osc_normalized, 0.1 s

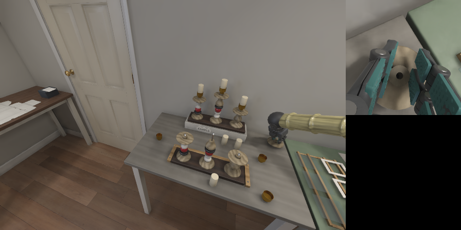R 918 -486 57, 36 -45 -82, -79 -62 0, 27. Base. Camera 136 19 695, 79 19 -58, 23 -97 0

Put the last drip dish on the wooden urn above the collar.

[-0.010, 0.014, 0.037, 0.000, 0.000, 0.000, 1.00, 0.000, 0.000, 0.000]
